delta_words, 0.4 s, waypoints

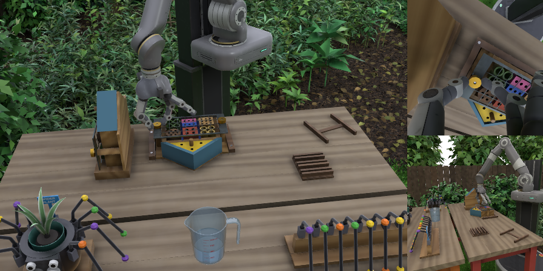R -186 756 1219, 0 100 0, 86 0 51, 25, tips 0 -25 176, 30 121 160, 0 23 178, -30 124 157. Base. Camera 863, -2 56 83, 100 4 0

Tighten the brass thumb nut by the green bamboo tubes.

R down 1 cw 6 close 19t500514495i500491506m500478492r500489509 B500500500
